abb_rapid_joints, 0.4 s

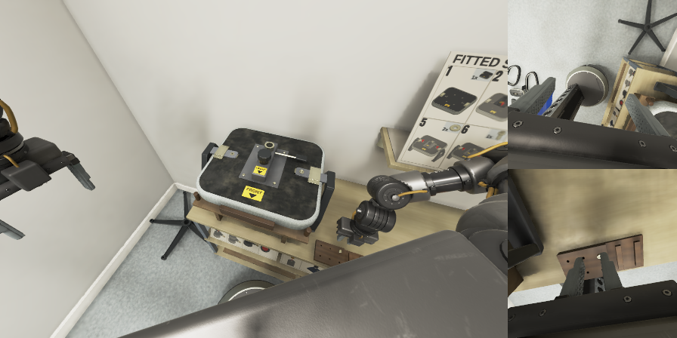R joints 74 72 -124 135 -54 -37 -3, 236 -404 92, 0 0 -100, -56 -83 0, 26. L joints 145 38 -127 130 -74 38 -135, 377 313 453, -11 12 -99, 81 -57 -16, 110. Torso joints 810. Base. Head -15 50. Camera 125 -20 751, 62 -17 -77, -26 -97 0
T_ROB_R: MoveAbsJ [74.1,72.5,-123.7,135.1,-54.3,-36.5,-3.5], vmax, fine, tool0;
T_ROB_R: g_MoveTo 25.6;
T_ROB_L: MoveAbsJ [145.1,38.1,-126.7,129.9,-73.9,38.0,-135.3], vmax, fine, tool0;
T_ROB_L: g_MoveTo 110.0;
Set_torso [809.5];
Set_base [0.0,0.0,0.0];
Set_head [-15.0,50.0];

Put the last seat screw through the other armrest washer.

T_ROB_R: MoveAbsJ [67.8,72.5,-124.7,135.0,-47.6,-41.8,-7.7], vmax, fine, tool0;
